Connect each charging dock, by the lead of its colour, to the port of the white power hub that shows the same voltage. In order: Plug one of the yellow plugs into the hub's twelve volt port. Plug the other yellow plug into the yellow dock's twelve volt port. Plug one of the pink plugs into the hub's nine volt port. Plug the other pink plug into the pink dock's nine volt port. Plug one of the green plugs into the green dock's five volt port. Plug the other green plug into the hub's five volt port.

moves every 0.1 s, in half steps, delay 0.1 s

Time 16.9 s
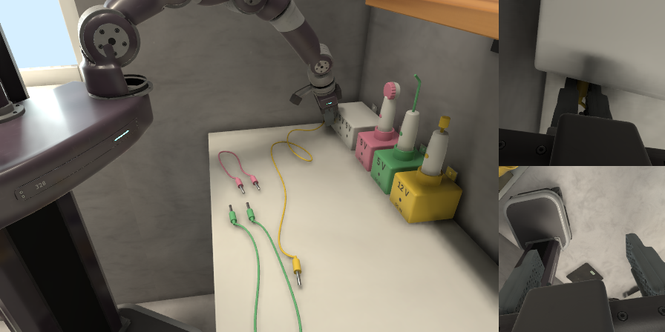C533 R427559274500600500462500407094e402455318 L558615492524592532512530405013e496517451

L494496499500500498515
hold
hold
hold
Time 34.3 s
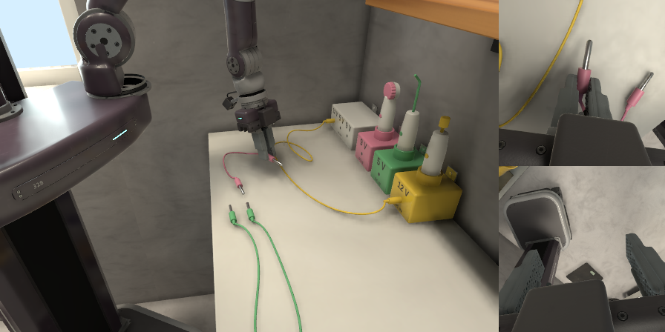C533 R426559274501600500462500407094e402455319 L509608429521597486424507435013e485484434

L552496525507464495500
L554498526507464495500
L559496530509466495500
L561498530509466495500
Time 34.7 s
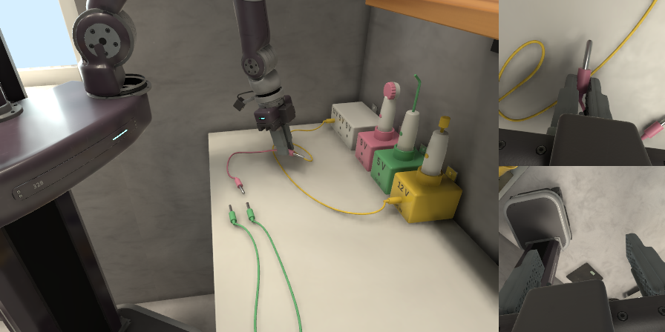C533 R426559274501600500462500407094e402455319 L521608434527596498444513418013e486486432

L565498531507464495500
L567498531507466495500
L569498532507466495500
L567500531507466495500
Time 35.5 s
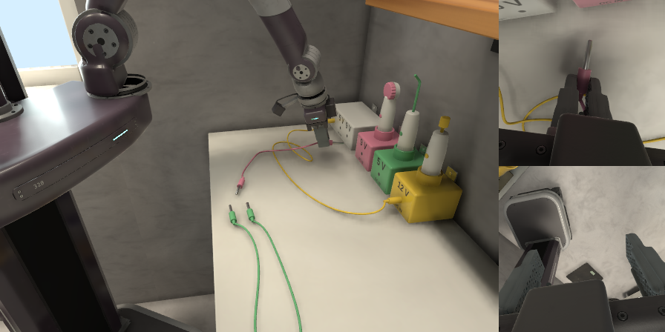C533 R427559274500600500462500407094e402455319 L546608446528594519487524404013e487500428

L498498500
hold
hold
hold
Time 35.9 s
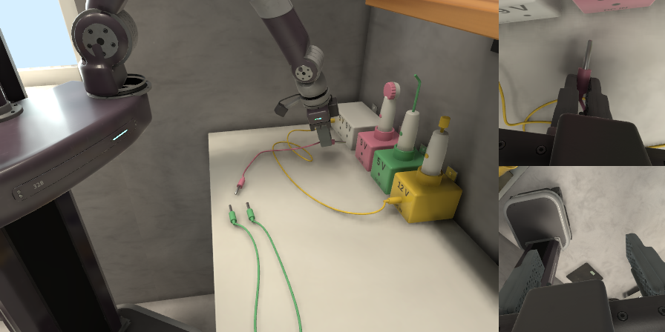C533 R426559274501600500462500407094e402455319 L547608446528594520488525404013e487501428

hold
L496498501
hold
hold
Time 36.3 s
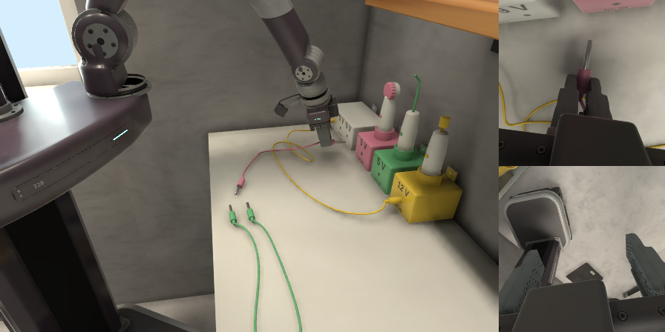C533 R426559274500600500462500407094e402455319 L547608446528594520488525404013e487501428

hold
hold
hold
hold
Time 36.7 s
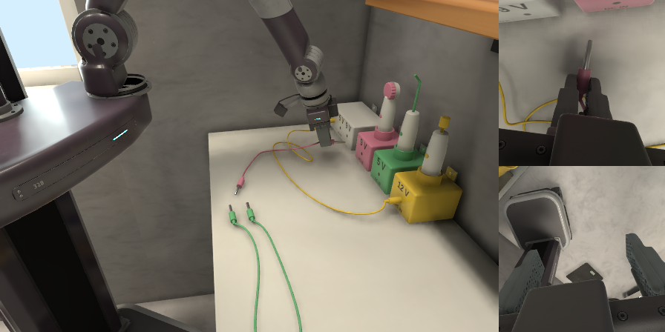C533 R426559274500600500462500407094e402455319 L547608446528594520488524404013e487501428

hold
L501504518502492498500
L501510536502484498500
L503514546504482497500
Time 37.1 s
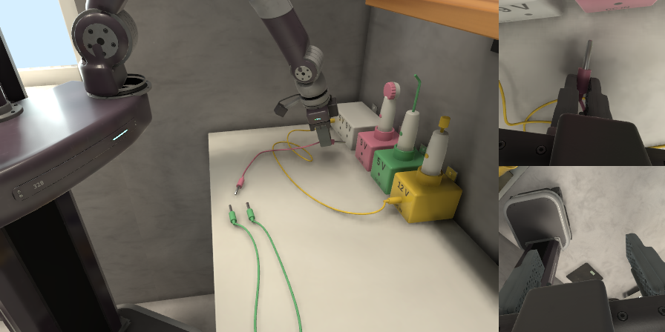C533 R426559274501600500462500407094e402455319 L547609448528594521490525404013e487501428

L505514550504480497500
L503514550506478497500
L505514550506480497500
L509510537504486497500
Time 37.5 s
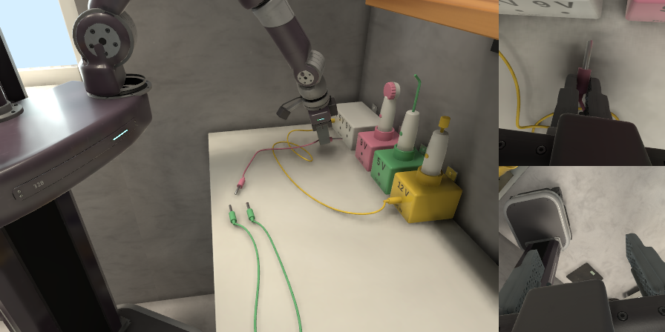C533 R426559274501600500462500407094e402455319 L548612458526593528505527404013e488507432

L514504524502490498500
L516500512
L517498506
L521498503
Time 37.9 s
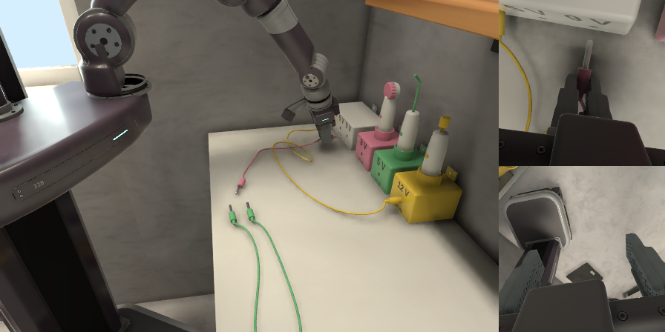C533 R426559274501600500462500407094e402455319 L551614464524592531513529405013e490511434

L523498503
L525498502
L527496504
L525498504
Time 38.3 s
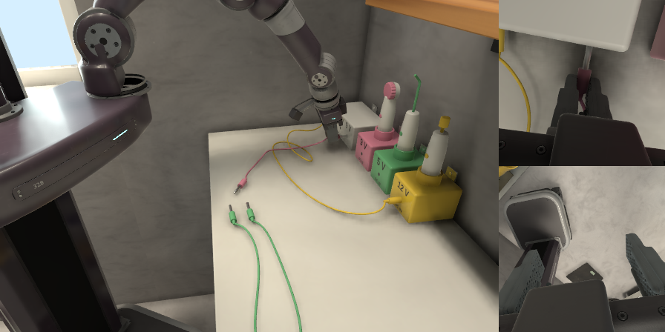C533 R426559274501600500462500407094e402455319 L556614464524592531513529405013e493513435

L525496504
L523496505
L527496504
L527496506
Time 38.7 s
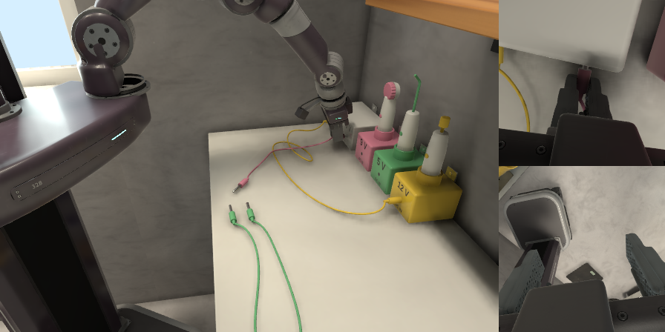C533 R426559273501600500462500407094e402455319 L559614465523592531513528405013e496515435

L525496504
L523496505
L527496506
L529496506
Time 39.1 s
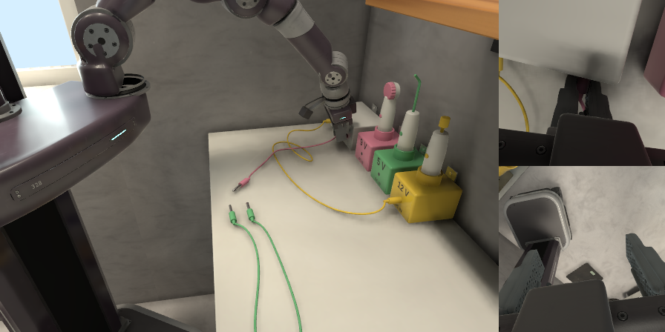C533 R426559273501600500462500407094e402455319 L561614465522593531513528405013e497517435

L531496506
L531496508503502492500
hold
hold
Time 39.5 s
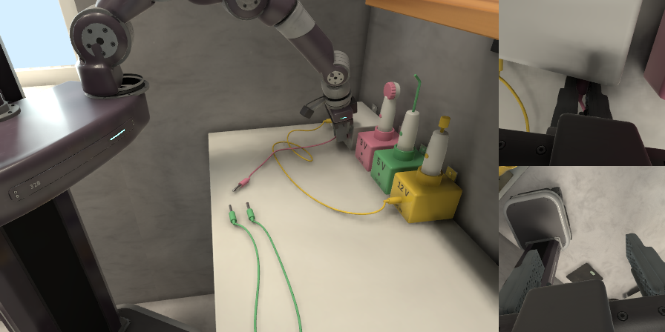C533 R425559273501600500462500407094e402455319 L561614465521593531513529405013e498518435

L511496505
L496496501
L492496501
hold
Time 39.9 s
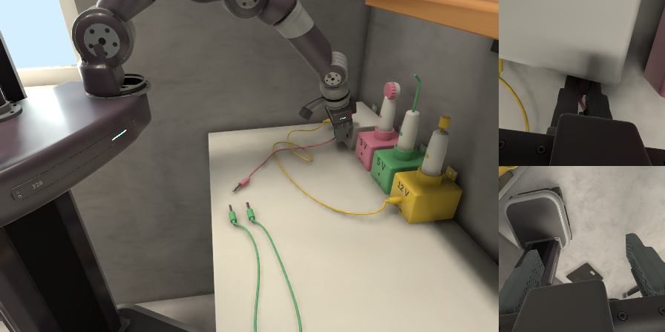C533 R426559274501600500462500407094e402455319 L561614465524592531513529405013e497516435

L494496499
hold
L494496499500500500515
hold
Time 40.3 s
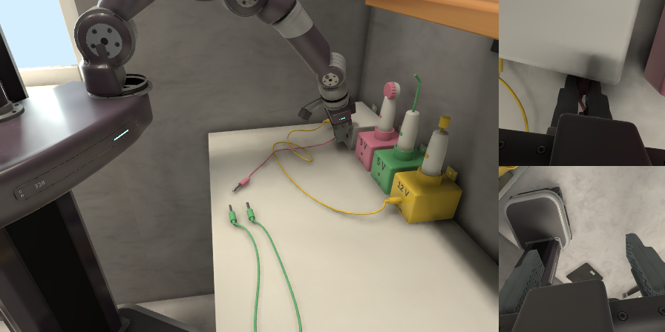C533 R427559274500600500462500407094e402455319 L561614465525592531513529405013e496516435

hold
hold
hold
hold
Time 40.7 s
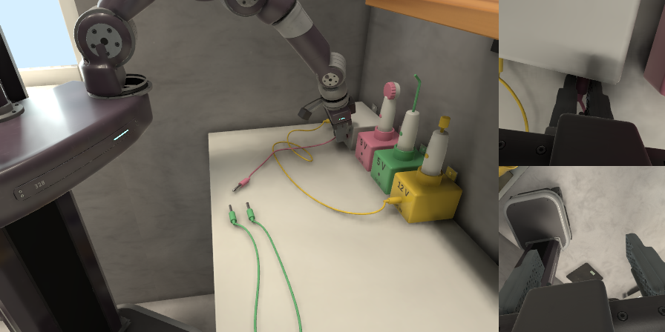C533 R427559274500600500462500407094e402455319 L561614465524592531512529405028e496515435

L498494498
L493478493500502500500
L484460486500508498500
L468452474499520496500
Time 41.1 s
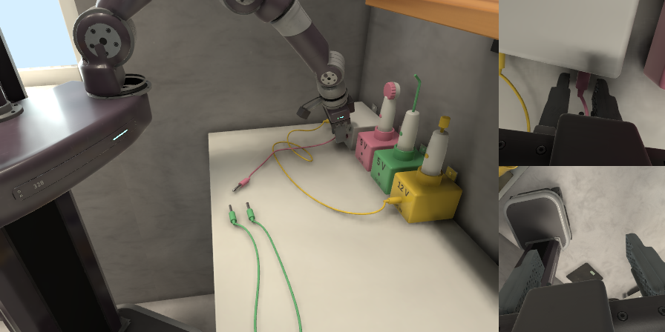C533 R427559274500600500462500407094e402455319 L560613464525592531512529405028e495514434

L451456467499530496500
L435470459499534496500
L424486452499534494500
L422494451497536494500
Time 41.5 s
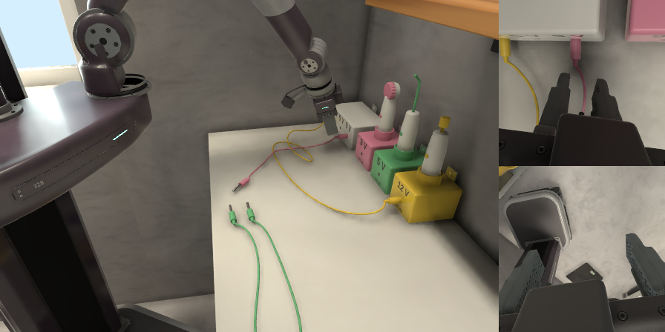C533 R426559274500600500462500407094e402455319 L551604458533591526495529404028e486501432

L424498452497536494500
L427500456497536494500
L427502456497538496500
L429504456498536500500
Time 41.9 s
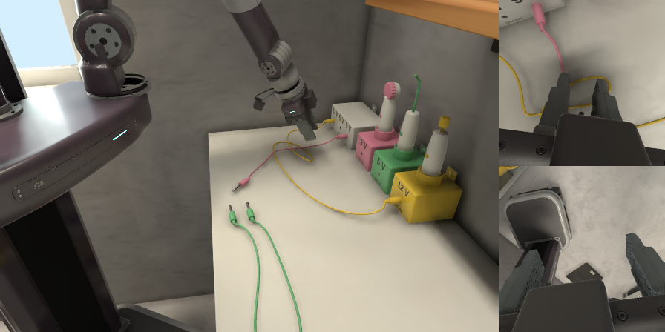C533 R426559274500600500462500407094e402455319 L536603448543589515472529408028e471496429

L431506457497534505500
L429508458494534511500
L429510458492534515500
L429512458492534515500
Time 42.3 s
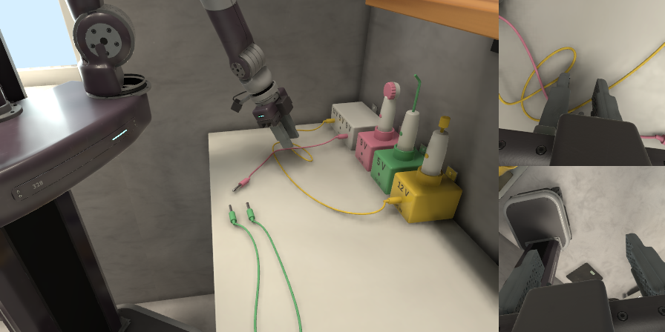C533 R426559274501600500462500407094e402455319 L522604439543590502449526418028e465491429

L425512458494534515500
L423512457494534515500
L421512455492534515500
L423514457492532517500
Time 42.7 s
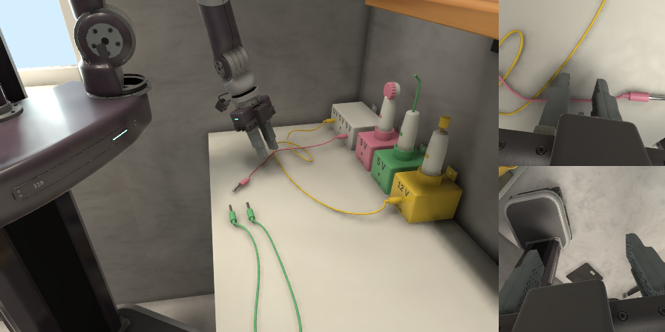C533 R426559274501600500462500407094e402455319 L507606430532594489428517432028e466487430

L430512462494530515500
L441510468496526513500
L458506478495520509500
L476504487
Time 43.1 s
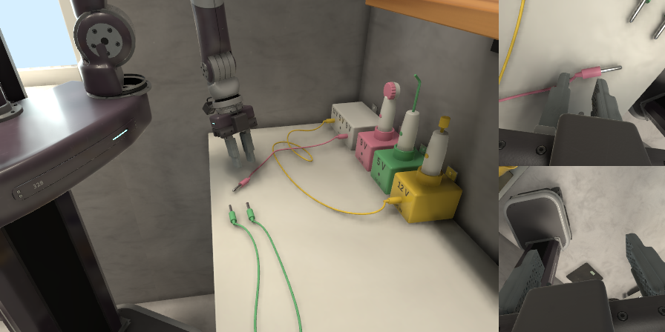C533 R426559274501600500462500407094e402455319 L492609422519596480414506449028e468486430

L491502495498504502500
hold
hold
hold
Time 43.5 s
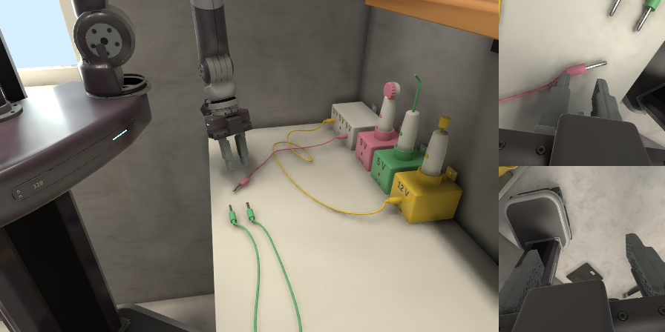C533 R426559274501600500462500407094e402455319 L490610420516596478412504453028e469486430

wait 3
L502500500
hold
L500498502
hold
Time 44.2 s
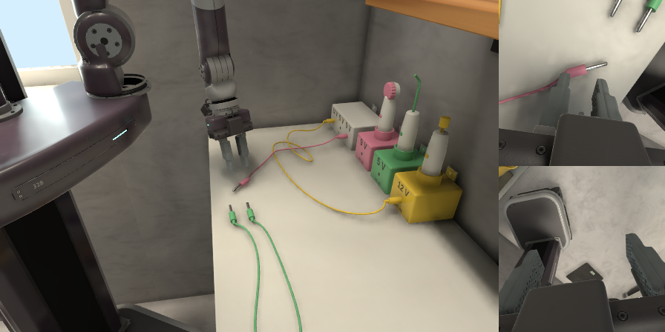C533 R426559274501600500462500407094e402455319 L490610420516596478412504453028e470486430

L500498500500508500500
L502498500500522500500
L504498499500538502500
L506498499498552502500
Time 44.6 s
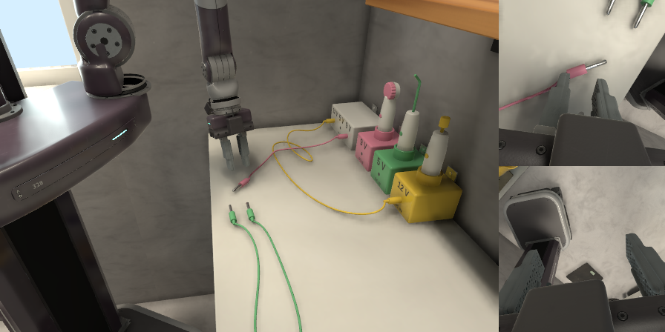C533 R426559274501600500462500407094e402455319 L490609420513596476407503463028e471486431

Re500502500 L508498499498560502500e544500512
Re500504500 L508498501498562502500e542500508
L506500501498560502500
L506500501498560502500
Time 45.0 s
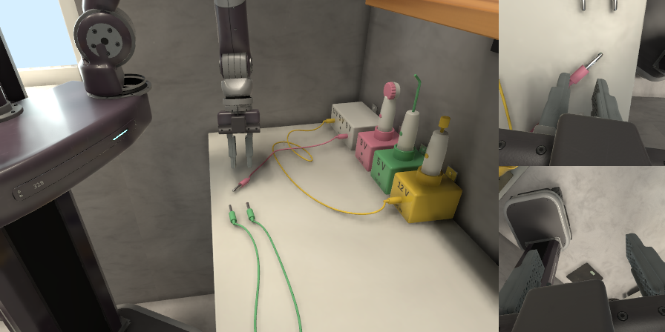C533 R426559274501600500462500407094e402455319 L492609420500596472400501505028e480485434

L507500503500554502500
L505502503500542500500
L502500502500528500500
L500498500500512500500
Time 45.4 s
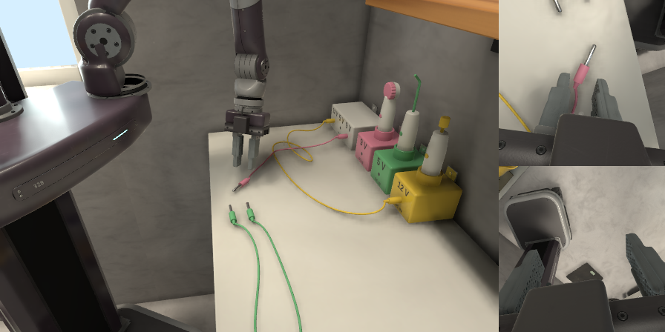C533 R426559274501600500462500407094e402455319 L494610421489596474408500540028e488486433

L498498500
hold
hold
L500508500500506500500
L500516500498514500500
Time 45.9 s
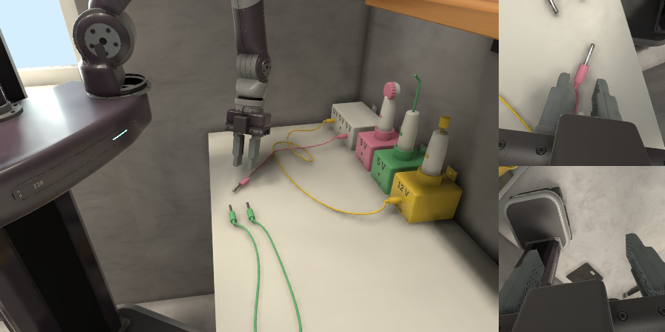C533 R426559274501600500462500407094e402455319 L494610421488596474410500543028e488486433

L498522500498522500500
L498526502500524500500
L500528500500520500500
L500526500500512500500
